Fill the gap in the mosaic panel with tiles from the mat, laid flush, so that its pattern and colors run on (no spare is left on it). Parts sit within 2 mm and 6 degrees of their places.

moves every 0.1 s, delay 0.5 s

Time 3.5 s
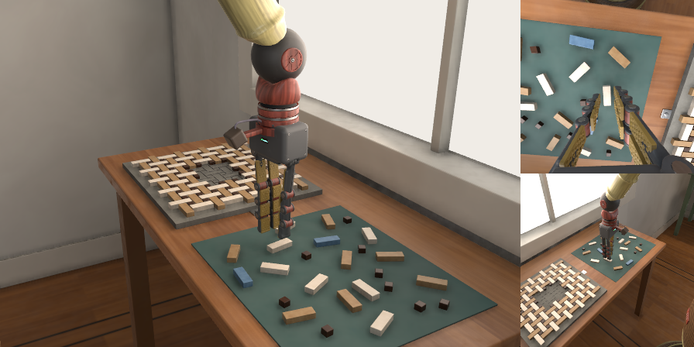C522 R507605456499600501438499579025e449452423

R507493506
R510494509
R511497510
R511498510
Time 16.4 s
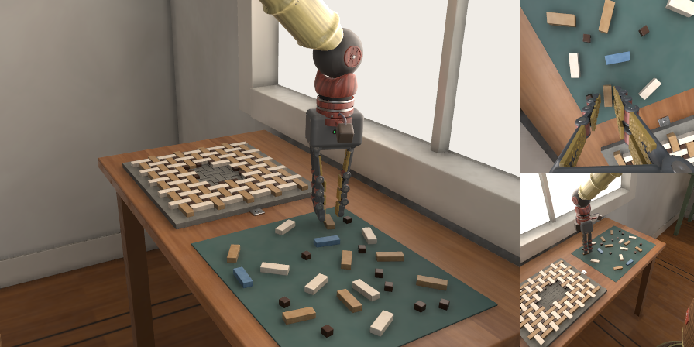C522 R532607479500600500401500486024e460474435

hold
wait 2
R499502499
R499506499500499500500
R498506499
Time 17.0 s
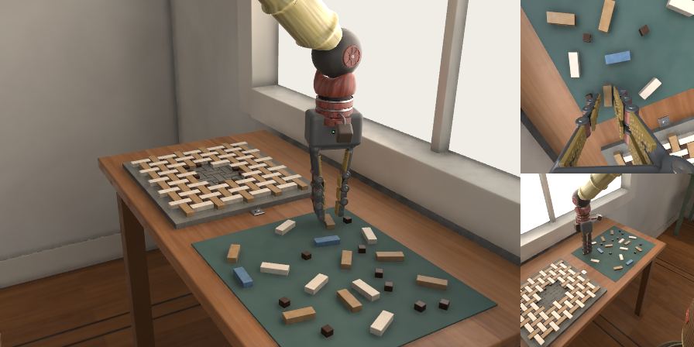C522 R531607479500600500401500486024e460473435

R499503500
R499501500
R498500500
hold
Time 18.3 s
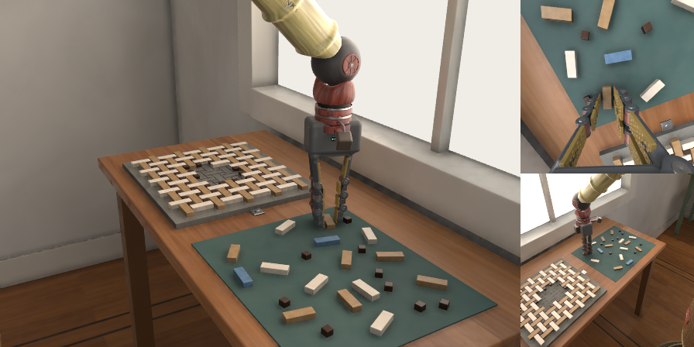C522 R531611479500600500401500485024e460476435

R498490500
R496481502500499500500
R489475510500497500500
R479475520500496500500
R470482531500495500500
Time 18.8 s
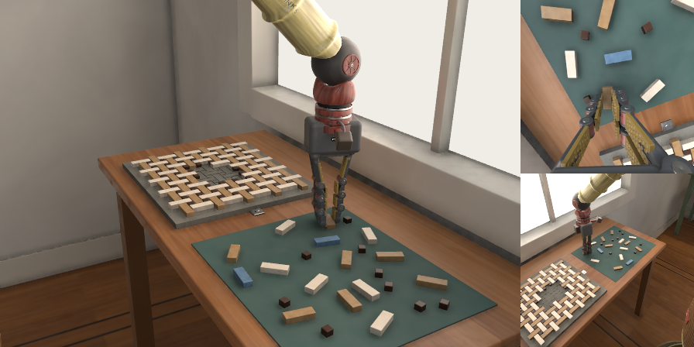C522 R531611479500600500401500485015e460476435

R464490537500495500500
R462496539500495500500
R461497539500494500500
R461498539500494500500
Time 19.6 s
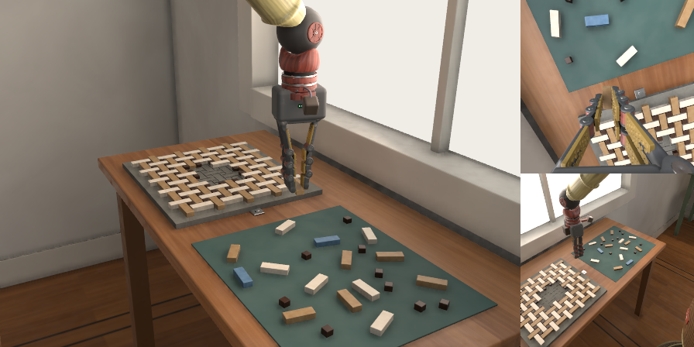C522 R515600496500600500403500476015e449466443

R462498538501495500500
R462498538501495501500
R464499536500495501500
R468501532500495500500
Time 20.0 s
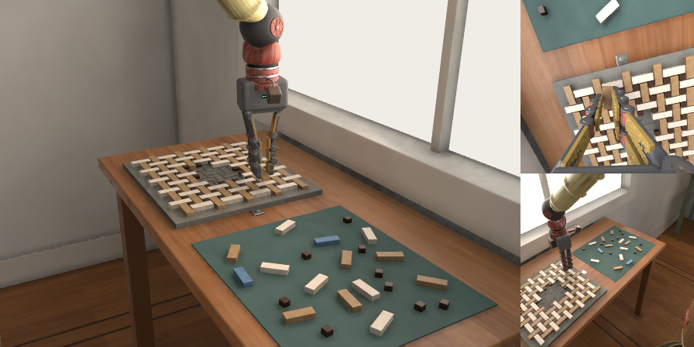C522 R501600511500600499405500469015e441466452

R473503527501495500500
R480506520501495501500
R486508513501495501500
R493508506501497500500
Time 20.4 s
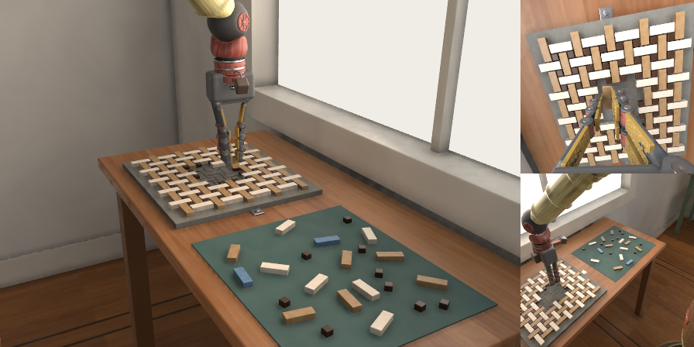C522 R482600530500600499408500461015e432467461

R497505501501498500500
R500501499
hold
hold
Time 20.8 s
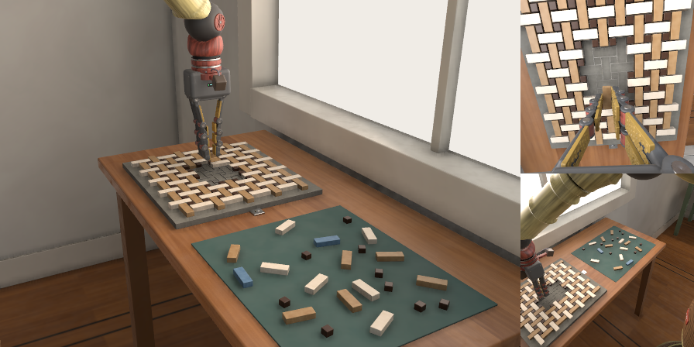C522 R470602542500600499411500454015e425472468

hold
hold
hold
R500498498
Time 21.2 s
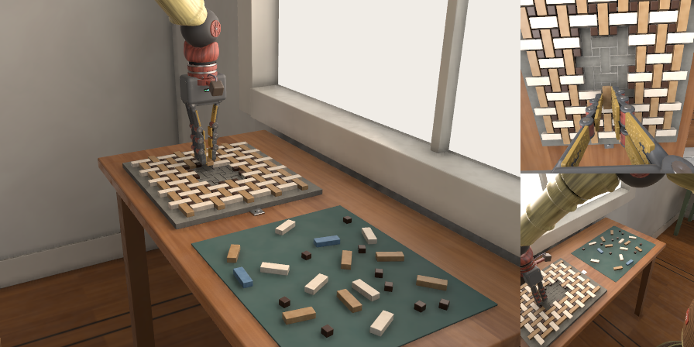C522 R468605544500600500413500451015e425474470

R501498497
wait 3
R499500499
R500503499
R500503499
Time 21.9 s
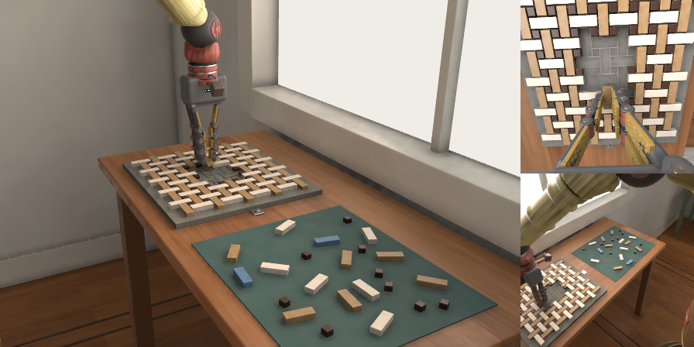C522 R468605544500600500413500451015e425474470

R500502499500500500505
hold
hold
hold
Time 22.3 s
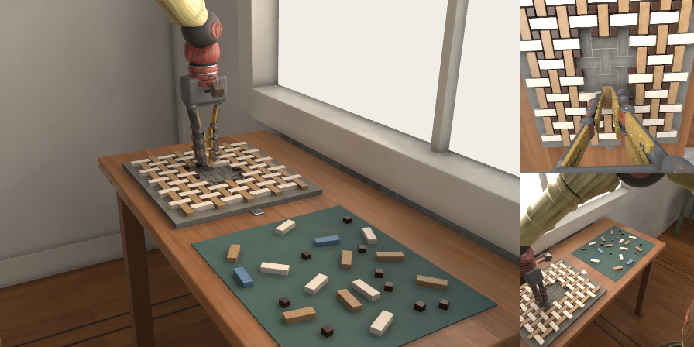C522 R468606544500600500413500451015e425474470

hold
hold
R495496495
R491494492
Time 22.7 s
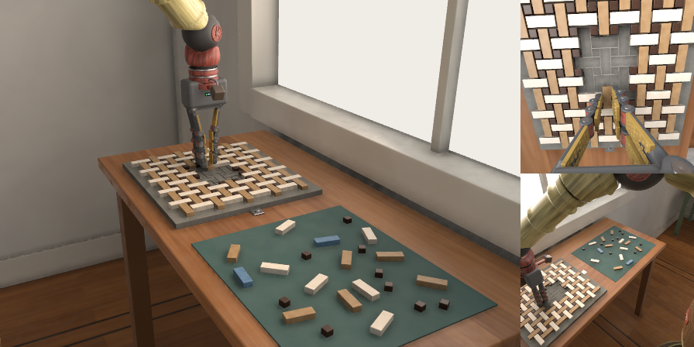C522 R468607544500600499413500451016e425475470

R491495493
R496498496
R499502498
R500503499
hold
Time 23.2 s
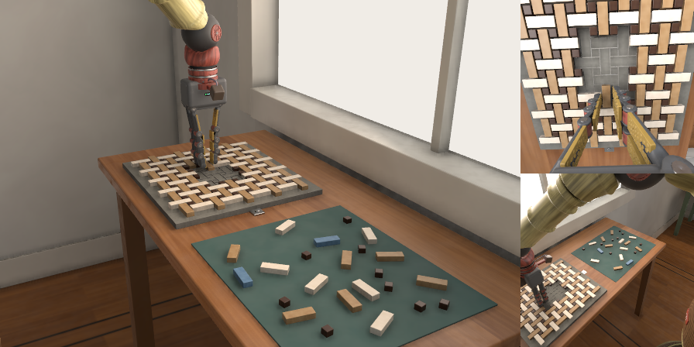C522 R468607544500600499413500451020e425474470

hold
R501492497500502500504
R503484493500504500500
R511480482500509500500
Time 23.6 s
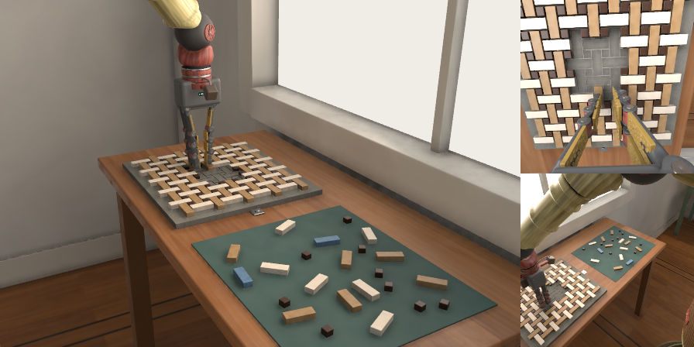C522 R465607542500600500413500451020e424473469

R518483470500514500500
R525489460500516500500
R530494454500518500500
R531497452500518500500
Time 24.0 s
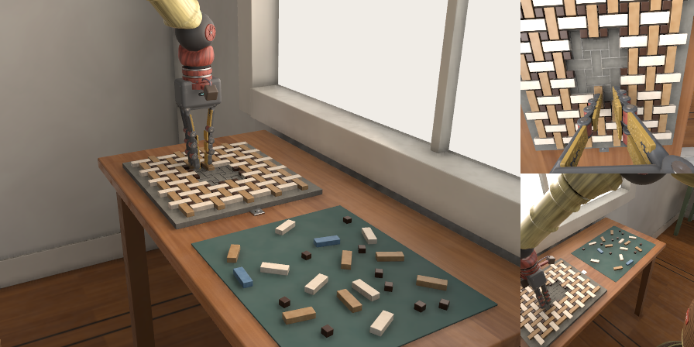C522 R466606542500600499412500452020e424472469

R530499452500518500500
R530498453500518500500
R530498452499518500500
R531498452499518500500
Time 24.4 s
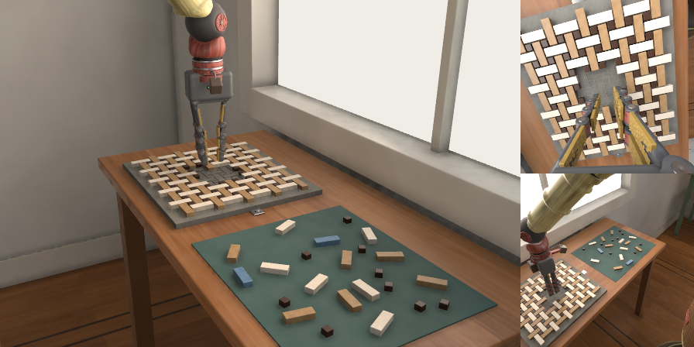C522 R473600531500600500405500468024e427464462

R531499452499518500500
R530499452500518500500
R529499453500518499500
R526501458499518499500
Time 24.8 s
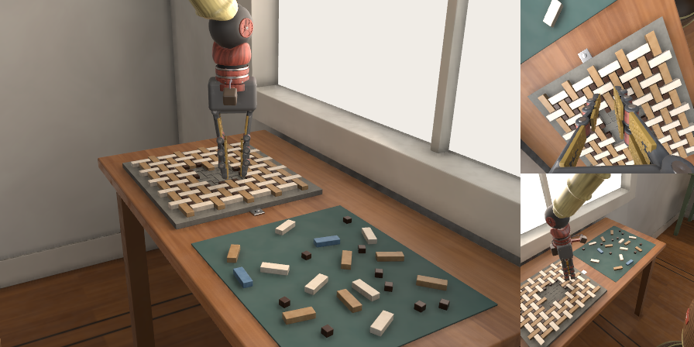C522 R488600508500600501400500499024e435459451

R522505465499517500500
R516510475499517500500
R510512483499516499500
R504511491499511499500
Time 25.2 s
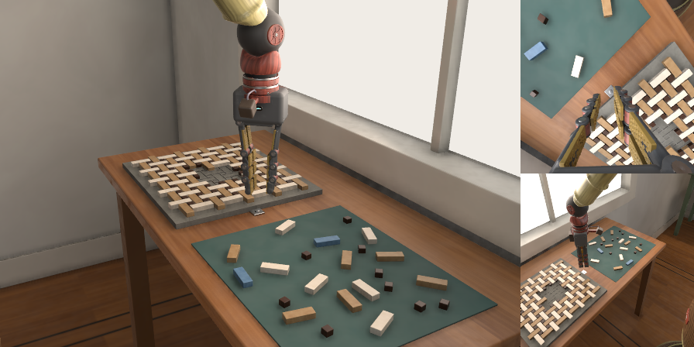C522 R501600488499600501403499526024e442457440

R501508497500506499500
hold
R499499500500500500500
hold
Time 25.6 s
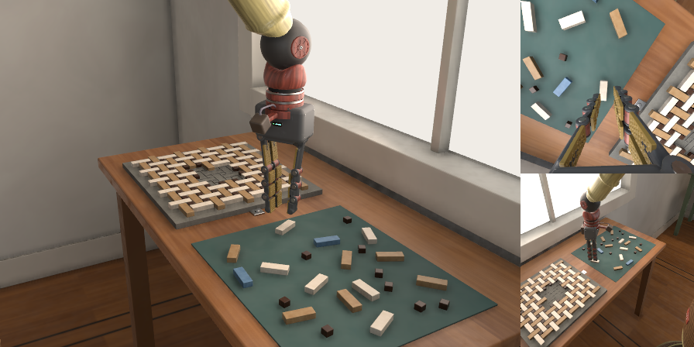C522 R510604474499600500413499550024e449458433

hold
hold
hold
R498498500
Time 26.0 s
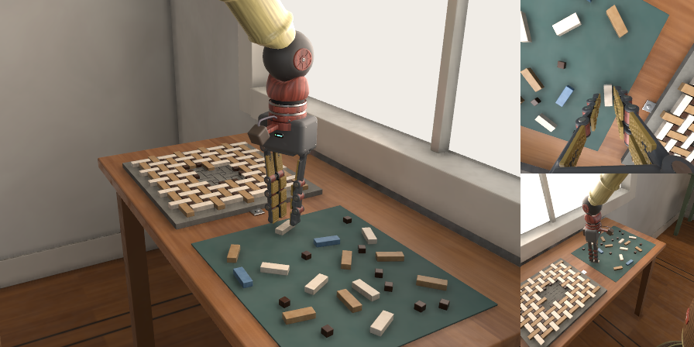C522 R511607473500600500418500557024e451461433

R498498501
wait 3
R499503499
R499506499
R498507499
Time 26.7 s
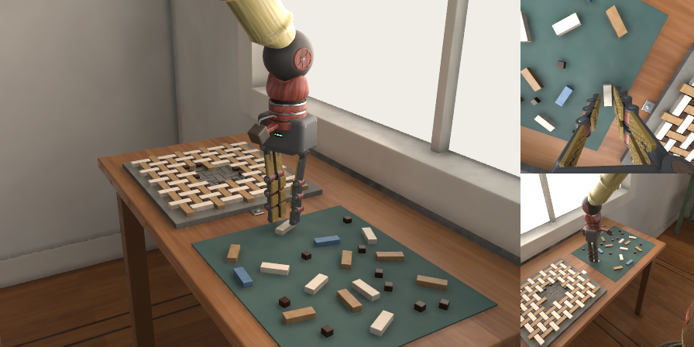C522 R511607473500600500418500557024e450461433

R499504500
R499502500
hold
hold
R499498500500500500488
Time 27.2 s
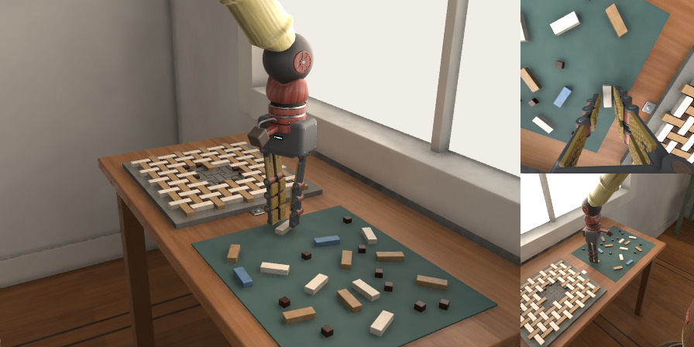C522 R511608473500600500418500557024e451462433

hold
hold
R499498499
hold
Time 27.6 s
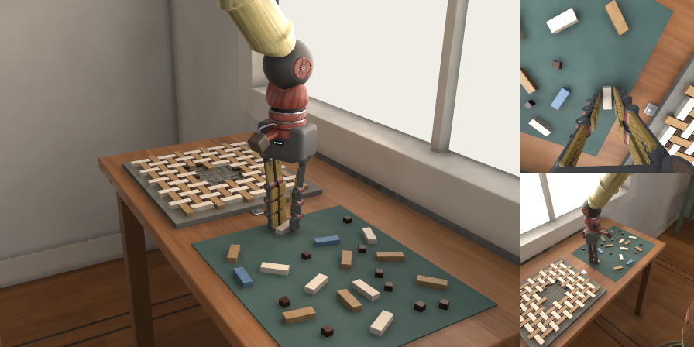C522 R511611473499600500418500557024e452464434

hold
hold
hold
R498490500500501500500
R497481502500502500500
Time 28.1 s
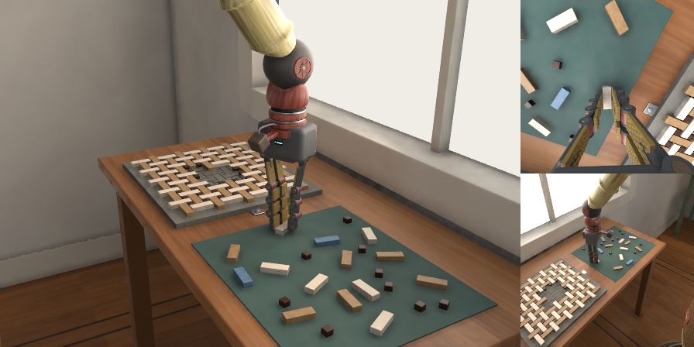C522 R511611473499600500418500557015e452464434

R490475512500503499500
R482476522500505500500
R476482532500506500500
R472491537500506500500
R470496539500506500500
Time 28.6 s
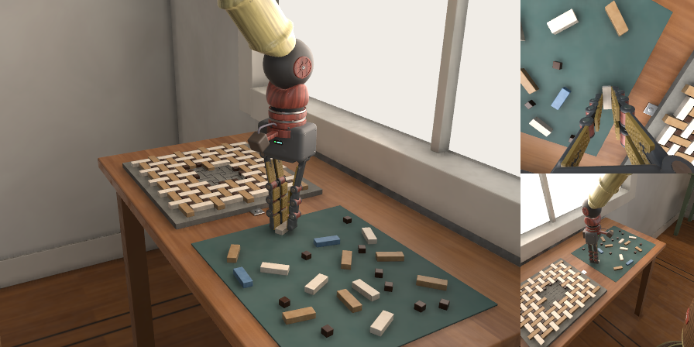C522 R511611473499600500418500557015e451463433

R470498539500507501500
R471498539501507501500
R471498538501506500500
R471498538501506500500
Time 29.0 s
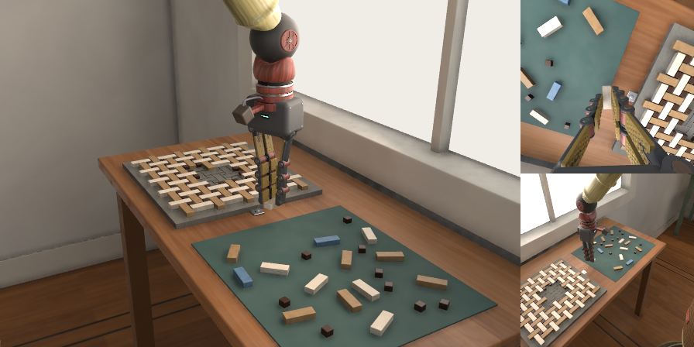C522 R505601482500600500422500563015e445457436

R470498538501507500500
R471499538501507501500
R471498538501506501500
R472498538501506500500
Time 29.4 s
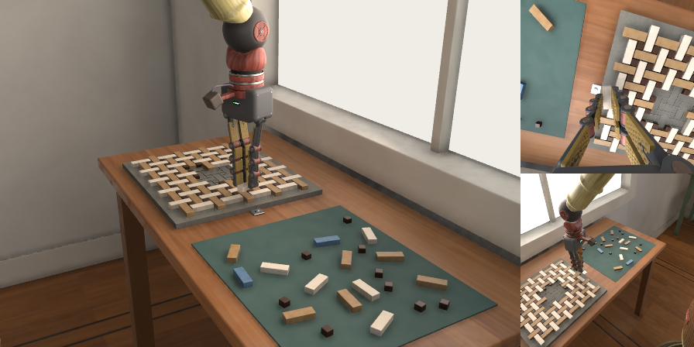C522 R492600499500600499429500570015e438457446

R471499537501506500500
R474501534501507500500
R478503530501507500500
R483505523501506501500
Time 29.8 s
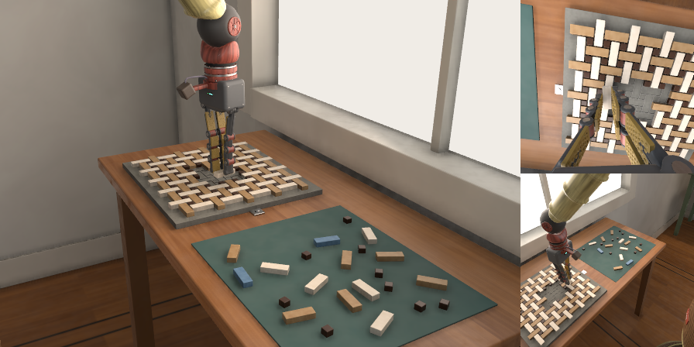C522 R479600516500600499436500577015e431460455

R488508515501505501500
R494508507501504500500
R498505501
hold
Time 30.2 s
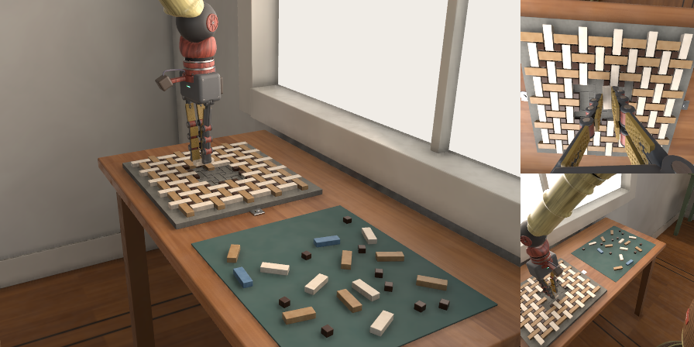C522 R467601533500600500444501583015e424464463

hold
hold
R500499499
hold
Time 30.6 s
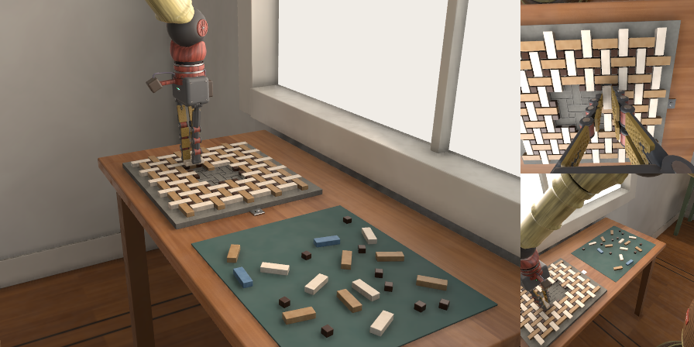C522 R461604540500600500450500587015e421469468

R500501498
R500502498
R501503498
R501502498
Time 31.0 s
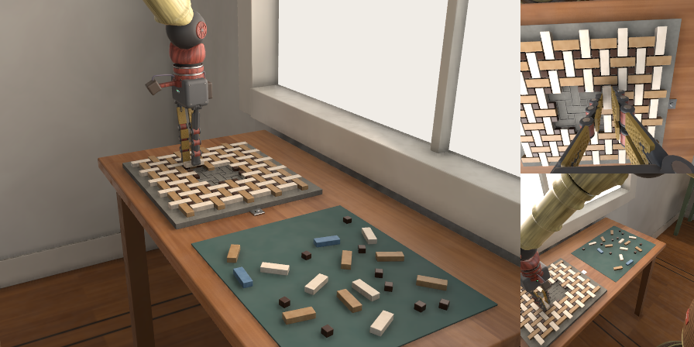C522 R461605540500600500451500587015e421469468

hold
hold
hold
hold
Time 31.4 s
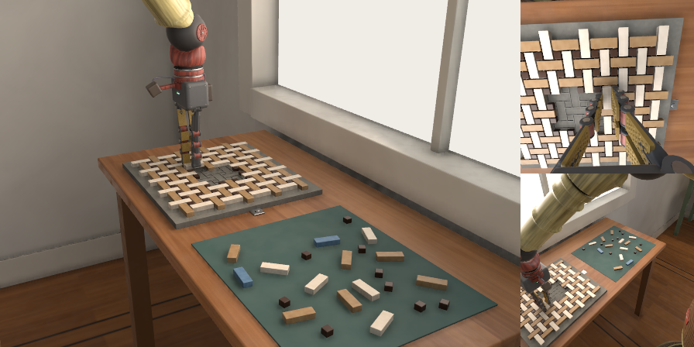C522 R461607540500600500451500587015e422470468

hold
R501498498
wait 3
R500498499500501500510
R500498499500501500505
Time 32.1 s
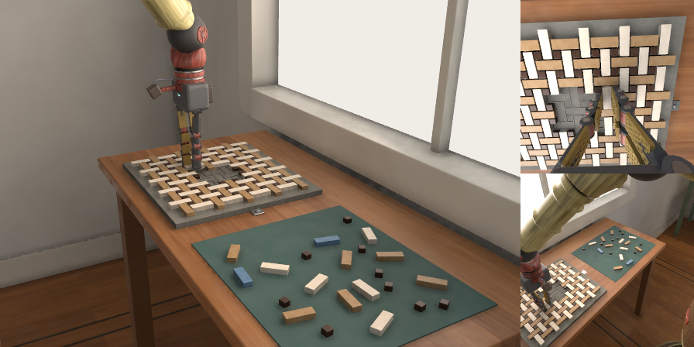C522 R461607540500600500451500587015e422470468

R500498498500500500500
hold
hold
R499498499
hold
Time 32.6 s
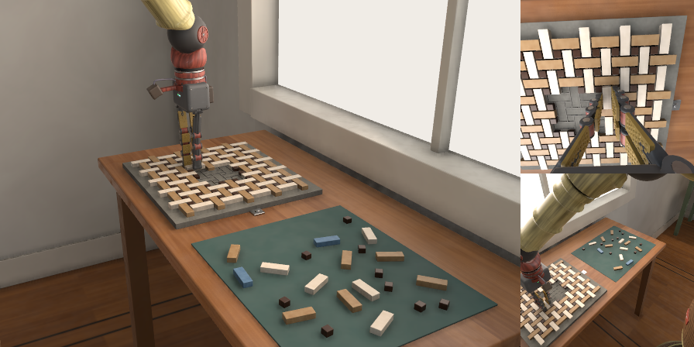C522 R462607540500600500451500587015e422470468

hold
hold
R497496504
R494494509
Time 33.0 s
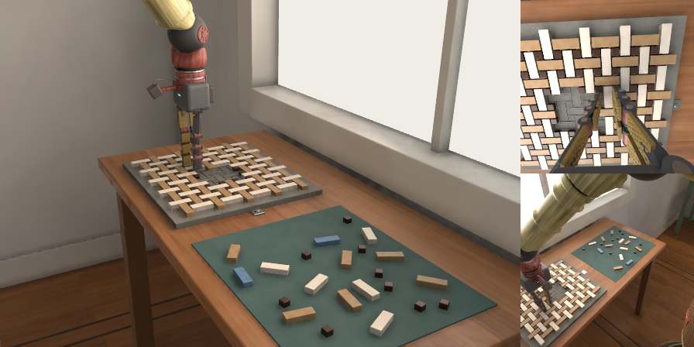C522 R462607540500600500451500587020e422470468

R495496508
R497499504
R499501500
R500501499
